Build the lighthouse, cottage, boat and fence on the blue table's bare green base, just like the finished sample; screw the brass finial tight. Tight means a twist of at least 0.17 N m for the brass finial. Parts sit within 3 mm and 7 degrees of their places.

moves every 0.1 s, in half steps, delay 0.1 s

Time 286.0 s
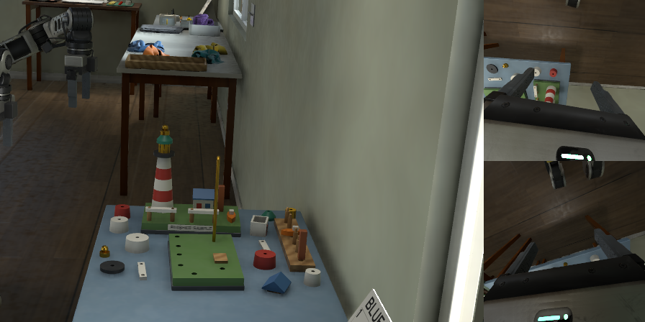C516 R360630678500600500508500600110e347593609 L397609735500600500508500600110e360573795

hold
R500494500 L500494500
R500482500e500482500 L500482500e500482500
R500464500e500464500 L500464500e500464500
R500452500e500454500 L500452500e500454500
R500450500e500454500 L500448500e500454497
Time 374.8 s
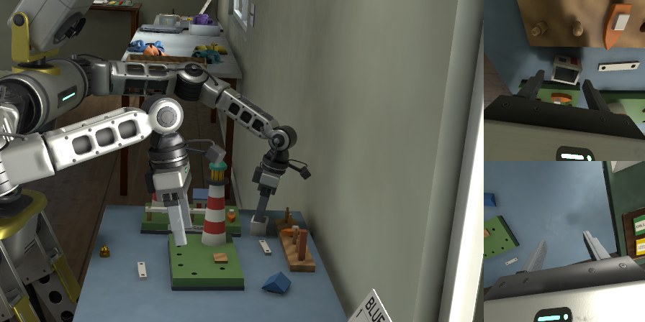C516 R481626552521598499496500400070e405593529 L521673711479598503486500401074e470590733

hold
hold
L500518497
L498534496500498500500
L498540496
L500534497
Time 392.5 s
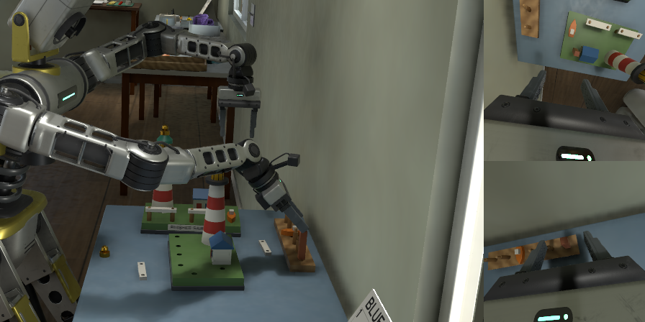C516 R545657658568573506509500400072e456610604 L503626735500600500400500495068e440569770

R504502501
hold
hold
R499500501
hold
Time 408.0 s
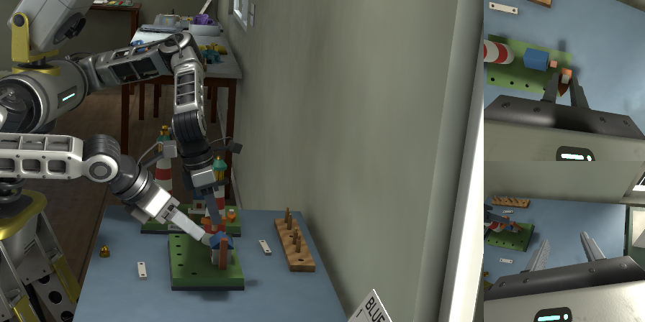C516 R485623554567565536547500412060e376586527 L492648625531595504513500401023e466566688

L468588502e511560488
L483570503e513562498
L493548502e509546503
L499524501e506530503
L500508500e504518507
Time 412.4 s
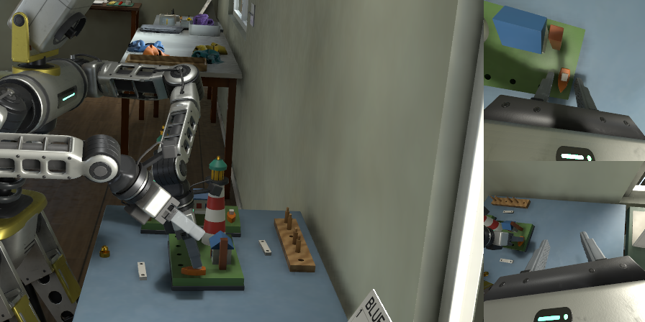C516 R485623554567565536547500412060e376586527 L485668625531595504513500401041e469584686

L532420522500504500500
L553432537500506500500
L572456552
L579474562500504500500
L581480566501504499500
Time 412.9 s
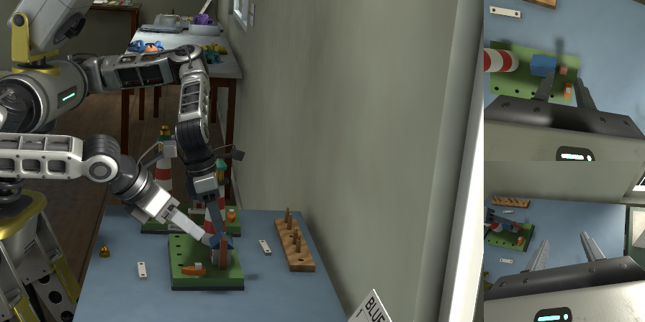C516 R485623554567564536547500412060e376586527 L498651634531595503508500400041e471574698

L578476569500504497500
L572472572500504497500e498486557
L570476575
L568486576500502497500
L565508579500502497500
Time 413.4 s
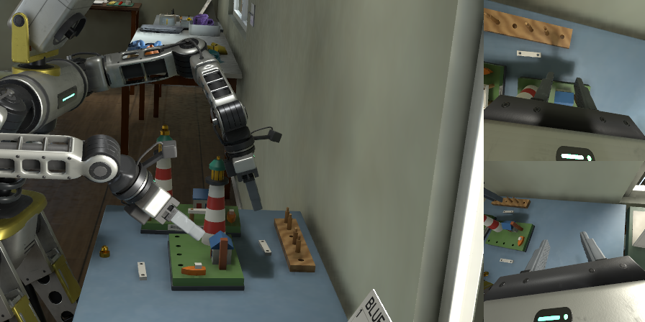C516 R485623554567565536547500412060e376586527 L519645654533594502505500400041e472572714

L563528579500502497500
L560544574500502497500
L557554568501502496500
L554560562
L549562558500500497500
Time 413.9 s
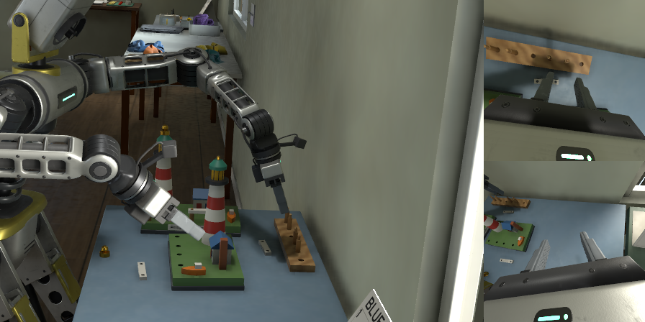C516 R485623554567565536547500412060e376586527 L535655674535594501503500400041e472579725

L541554547500500497500
L530540535501500496500
L517524519
L507510507
L501502501
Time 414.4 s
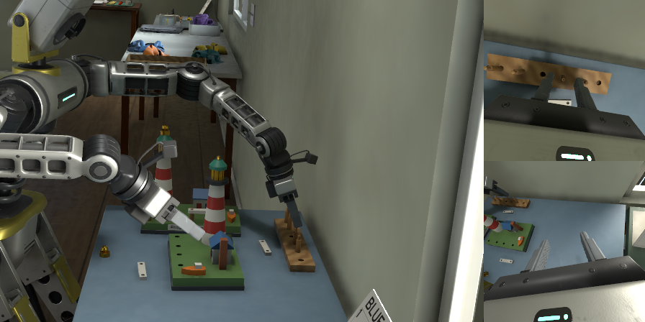C516 R485623554567565536547500412060e376586527 L544666684537593502503501400041e472588726

hold
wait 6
L500512500500500500491
L500524500
L501534499
L500538497
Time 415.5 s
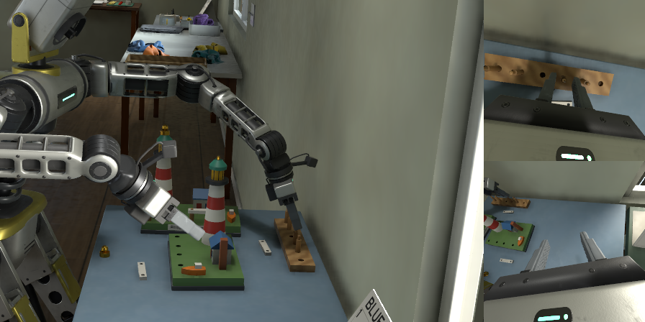C516 R485623554567565536547500412060e376586527 L544669684537593502503501400032e472590726

L499534499
L500526500
L500514500
hold
L500500500
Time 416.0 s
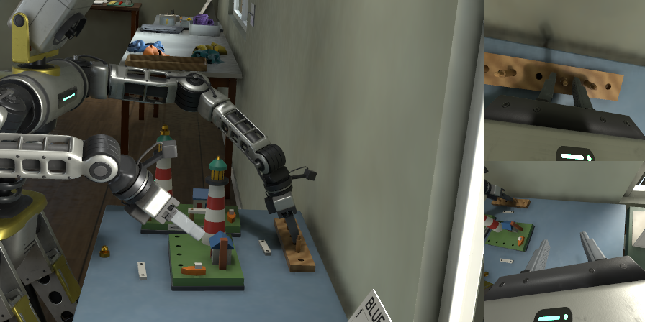C516 R485623554567565536547500412060e376586527 L544677684537593502503501400032e472595723

hold
L500500500497500500468
hold
L500500500500500500500
hold
L500498500
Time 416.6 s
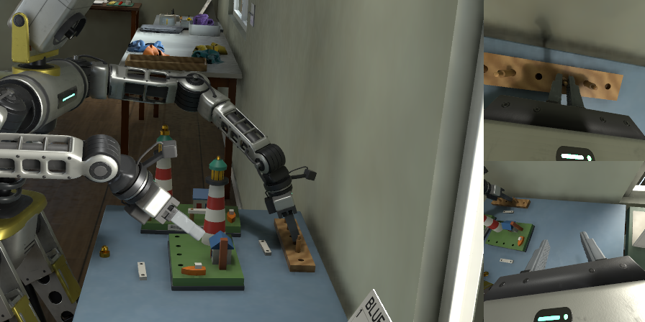C516 R485623554567565536547500412060e376586527 L544677684538593500503499400011e472595724

L500484500
L499466501e500474508
L492450509500494500500e500458517
L478444517500490500500
L453450532501486501500
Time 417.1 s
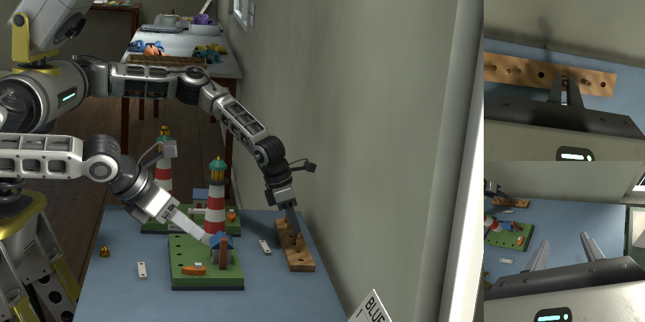C516 R485623554567565536547500412060e376586527 L544672684538593501503500400011e472590726

L430460550501482501500
L416470556499482501500
L409478552499484501500
L406482546501484501500
L403482540501484501500
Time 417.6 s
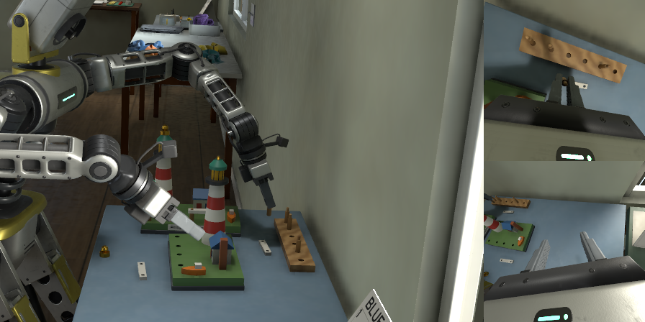C516 R485623554567564536547500412060e376586527 L524659696537593507519499402011e465578745

L400482532501484501500e459498560
L399482522501486501500
L398486505501488501500
L399488487501488501500
L406496465501490501500
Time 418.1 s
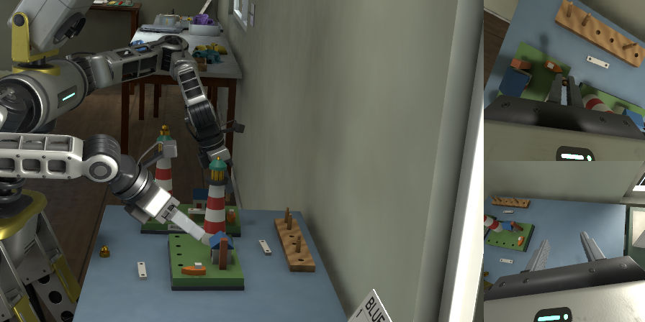C516 R485623554567564536547500412060e376586527 L497654703536593512532500405011e454576759

L414508445501490501500e537498455
L429524429500492503500e555504425
L443536423499492501500
L456546425500494500500
L467550430500494500500
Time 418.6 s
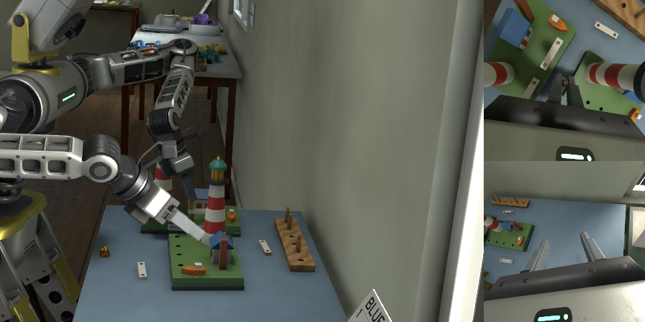C516 R485623554567565536547500412060e376586527 L475658689534593516541501409011e464578745

L479546450
L490536473
L496520490
L500506497
hold
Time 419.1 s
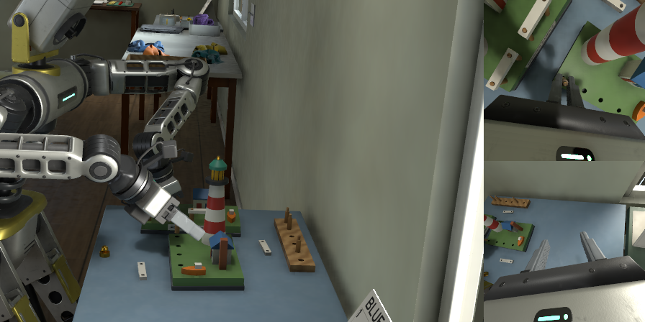C516 R485623554567565536547500412060e376586527 L470668677534593517543501410011e471587730

hold
hold
L500500500
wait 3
L500504500
L500510500e501502496
L500512500e503498494
Re499500501 L501510501e504502496
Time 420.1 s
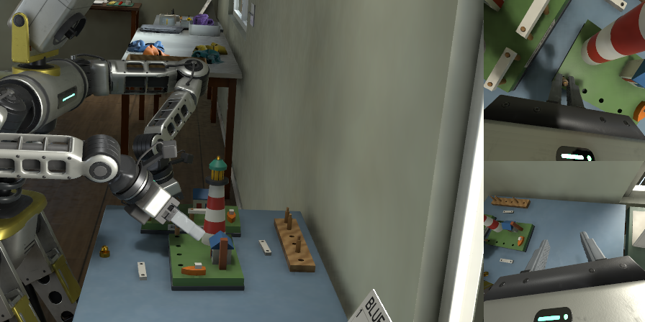C516 R485623554567565536547500412060e376586527 L470670677534593517543501410011e471587730

hold
L503502500
L501500501
L499502501
L497502500
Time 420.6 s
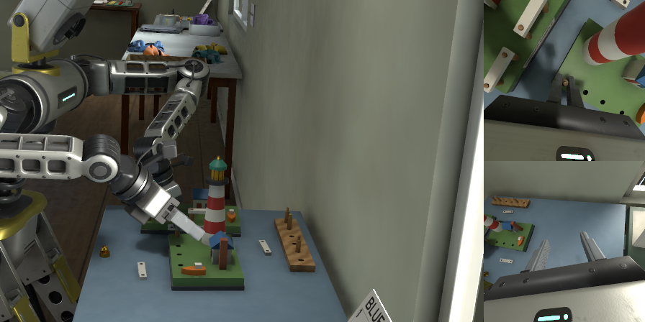C516 R485623554567565536547500412060e376586527 L470671677533593517543501410011e471587730

L497504497
L499506499
L500508500
hold
hold
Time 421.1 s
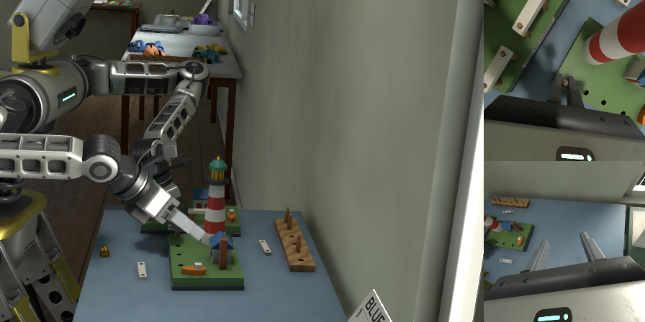C516 R485623554567565536547500412060e376586527 L470672677534593517543501410011e471588729

hold
L500508500
L500516500
L500516500
L500510500
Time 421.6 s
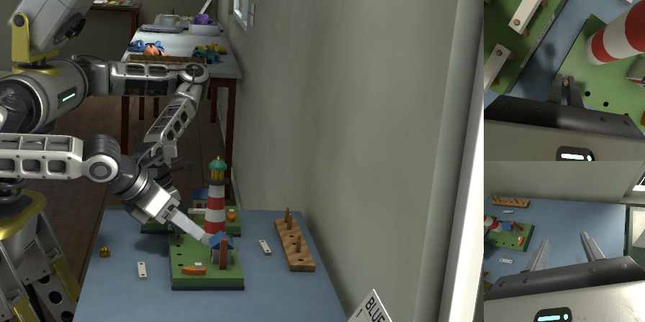C516 R485623554567565536547500412060e376586527 L470675677534593517543501410011e471590729

L500506500
hold
hold
L500504500500500500530
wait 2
L500500500
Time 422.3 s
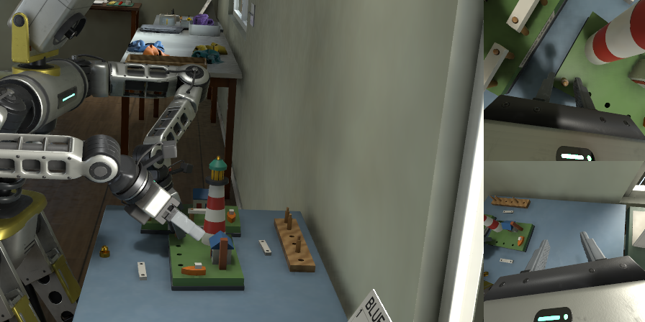C516 R485623554567565536547500412060e376586527 L470676677534592517543501410041e472591728

L500490500
L500472500
L500452500
L503436503500504500500
L506430517499508501500e484448534
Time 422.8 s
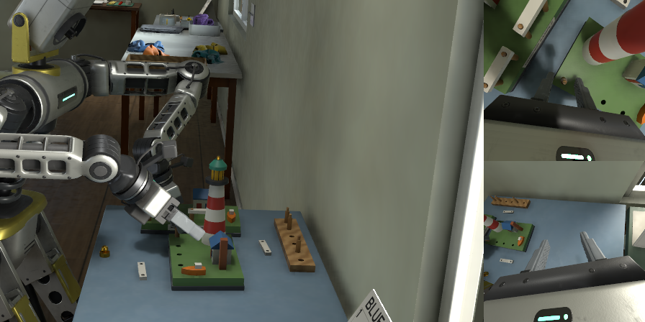C516 R485623554567565536547500412060e376586527 L470670677534593517543500410041e471587730

L516428538499510501500e472438564
L531444560500512503500
L545472574500512503500
L558494581500512503500
L568502576500512503500
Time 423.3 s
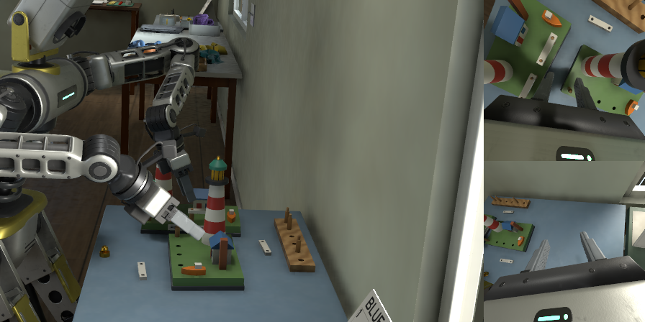C516 R485623554568564536547500412060e376585527 L477655689534593513534501406041e462576749

L574506571499512504500
L578506563499510504500
L582508559499510504500e478502523
L586508552499510507500e493502507
L590508545499508507500e508504491
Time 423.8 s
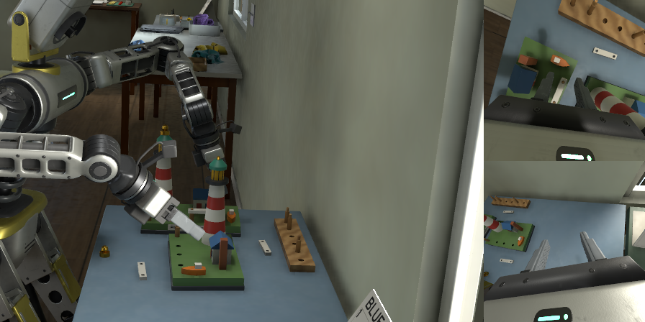C516 R485623554567564536547500412060e376585527 L495656706531595508525500403041e451577764

L591512538499508507500e519508483
L593518533499508507500e530514471
L594524529499508507500e539520460
L591528521497506509500e544528448
L585530515497506509500e547536440
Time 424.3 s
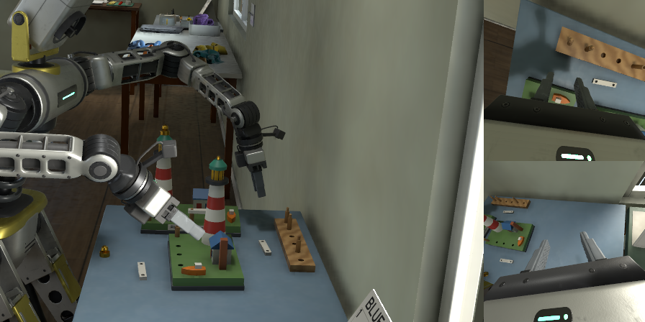C516 R485623554568564536547500412060e376585527 L523660718524597504517500401041e457581757

L570528511499504507500e540534441
L550524506500502506500
L531514502500502503500
L513506501
L503502500
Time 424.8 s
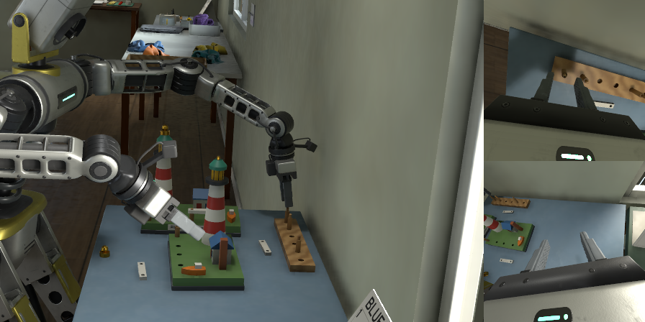C516 R485623554567565536547500412060e376586527 L540667721517599502514500401041e466589743

hold
hold
hold
hold
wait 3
L500512500500500500491
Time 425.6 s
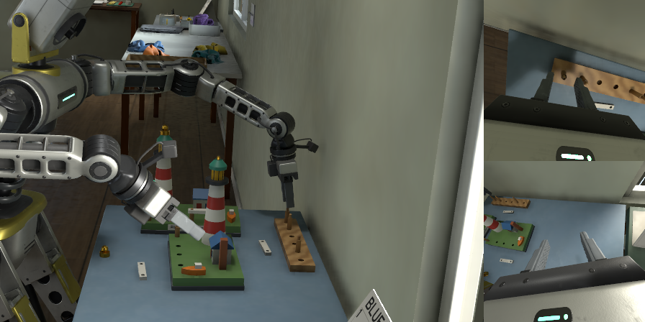C516 R485623554567565536547500412060e376586527 L540667721517598502513500401041e467589743

L499526501
L500534500
L500536500
L499534499
L499528499
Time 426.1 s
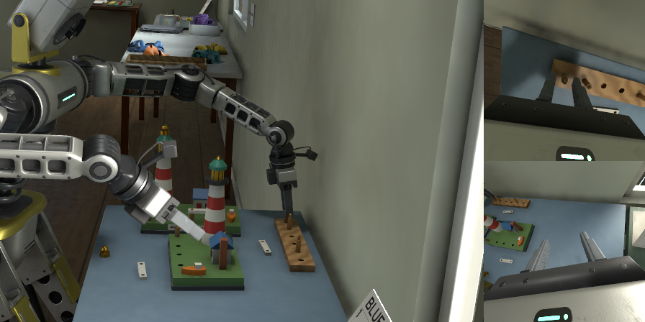C516 R485623554567565536547500412060e376586527 L540674721517598502514500401032e467593741

L501514499
hold
hold
hold
L499500501500500500469
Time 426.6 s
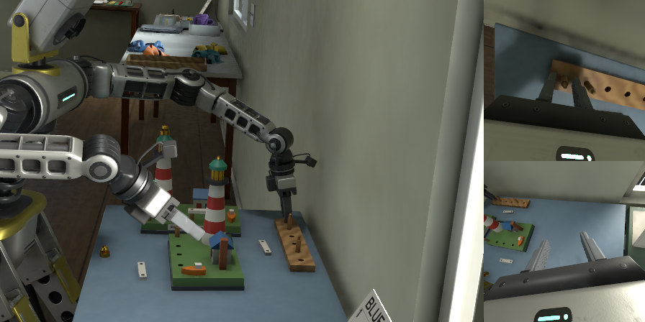C516 R485623554567565536547500412060e376586527 L540677721517598502513500401032e467595740

hold
hold
hold
L500490500
L500472500
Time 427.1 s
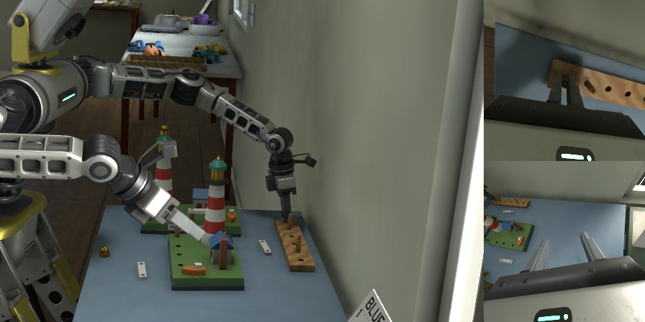C516 R485623554567565536547500412060e376586527 L540677721517598502513500401011e467595740

L494454497500504500500
L481442491500512500500
L460438481500518500500
L436440469499522501500
L417448462500524503500
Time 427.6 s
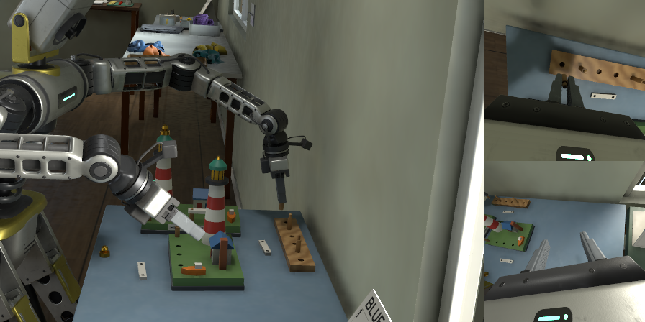C516 R485623554567565536547500412060e376586527 L534663718518598500503500400011e464586747

L407458458501526501500
L403466454500528500500
L401474453499528501500e468476533
L401480453500526503500
L401484450500526503500
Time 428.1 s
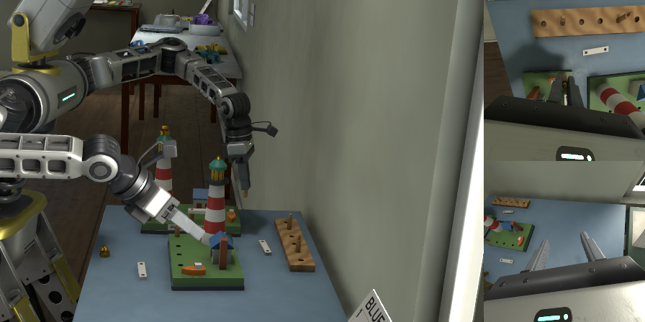C516 R485623554567564536547500412060e376586527 L508653706518598496478500402011e454577760

L401488447500528503500
L403492446499528501500
L403496443499528501500e503492494
L405500440501528501500e517488480
L409508433501528501500e532492464
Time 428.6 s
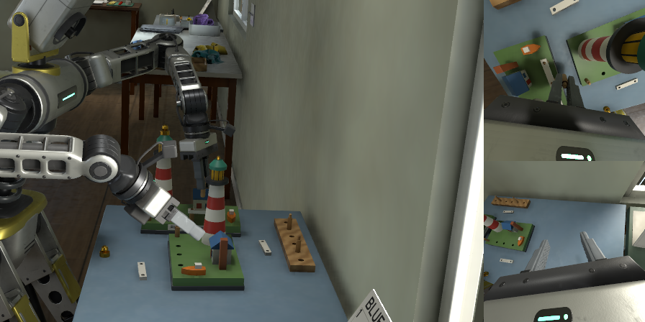C516 R485623554567565536547500412060e376586527 L481650692516598492454500411011e451575762

L415514427499528501500e541496451
L435526421499528501500e554502429
L460540415499530501500e559514412
L495552418499528501500
L530558431499528499500
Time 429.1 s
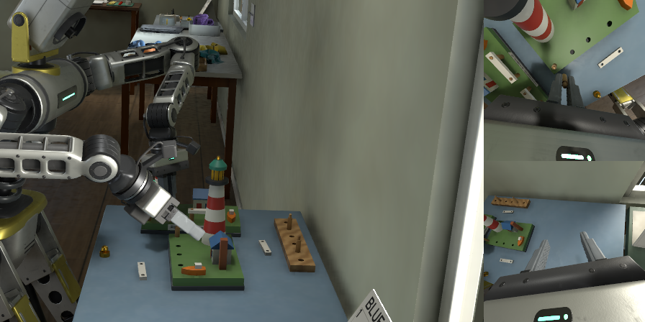C516 R485623554567565536547500412060e376586527 L464658671512599489431500427011e464575746

L544554454499524499500
L536546477500516500500
L521530492500508500500
L510514498
hold
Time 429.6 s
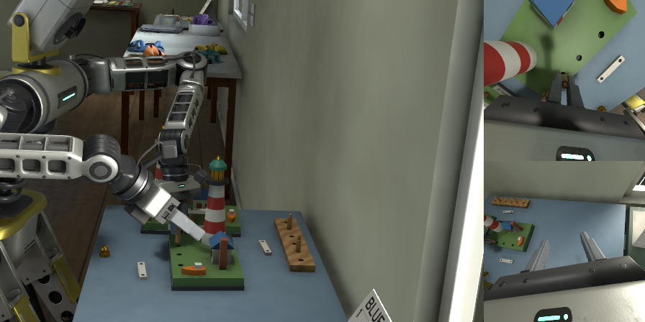C516 R485623554567565536547500412060e376586527 L471669662510599487421500439011e470583734

hold
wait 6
L500504500
L499508501
L499510501
L500510500499502499500
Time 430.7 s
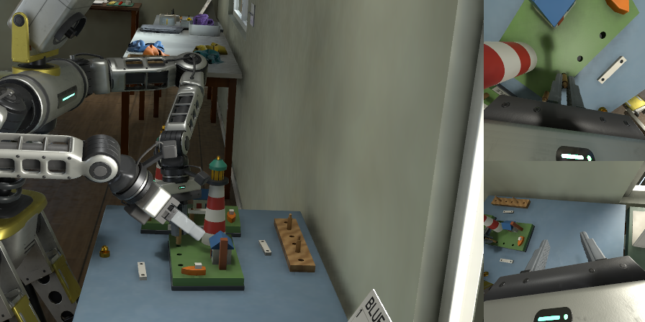C516 R485623554567565536547500412060e376586527 L472670662510599487421500439011e470584734

L503508500
hold
L500502500
L499502501
L497502500
